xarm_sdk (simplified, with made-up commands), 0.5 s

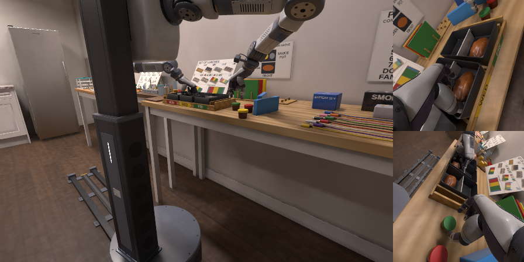R 383 -252 933, 0 0 -100, 36 93 0, 36, tips 15 12 124, 15 81 125, 6 43 74, -10 40 66, -21 39 60. L 405 53 892, -1 0 -100, -64 77 0, 38, tips 16 -10 125, 15 -81 125, 6 -45 63, -11 -43 56, -22 -42 51. Base. Camera -541 -670 1069, 77 56 -30, 58 -82 -4
right.set_servo_cartesian([383.3, -252.2, 933.0, 179.8, 0.1, 158.9])
right.set_gripper_position(317)
right.move_thumb(15.2, 11.7, 124.2)
right.move_index(15.2, 81.5, 125.3)
right.move_middle(6.4, 43.5, 74.4)
right.move_ring(-9.6, 40.3, 66.2)
right.move_little(-20.6, 39.2, 59.7)
left.set_servo_cartesian([405.2, 53.1, 891.7, 179.7, -0.2, -140.4])
left.set_gripper_position(339)
left.move_thumb(16.3, -9.7, 124.6)
left.move_index(15.2, -81.3, 125.4)
left.move_middle(6.3, -44.8, 63.1)
left.move_ring(-10.5, -43.2, 55.8)
left.move_little(-22.0, -41.7, 51.2)
base.move(0.0, 0.0, 0.0)

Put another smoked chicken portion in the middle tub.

right.set_gripper_position(316)
right.move_thumb(15.4, 12.0, 124.2)
right.move_index(15.3, 81.3, 125.2)
right.move_middle(6.4, 43.5, 73.8)
right.move_ring(-9.7, 40.0, 66.1)
right.move_little(-21.1, 39.3, 59.0)
left.set_servo_cartesian([410.6, 61.5, 955.9, 179.7, -0.2, -140.3])
left.set_gripper_position(376)
left.move_thumb(17.1, -5.9, 124.6)
left.move_index(14.9, -85.9, 125.4)
left.move_middle(6.3, -44.3, 64.1)
left.move_ring(-10.3, -42.7, 55.9)
left.move_little(-21.4, -41.2, 51.6)
base.move(0.0, 0.1, 0.0)
